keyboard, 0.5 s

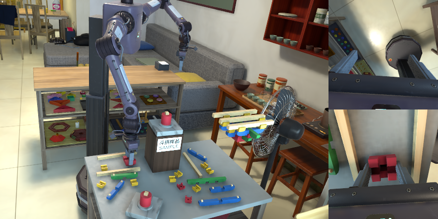R -93 828 1205, 1 100 0, -38 0 92, 52. L 180 565 2048, 0 100 0, -12 0 -99, 110. Base. Camera 854, 4 41 91, 99 -10 0

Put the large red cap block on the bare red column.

R> a1 r42 s1 x10
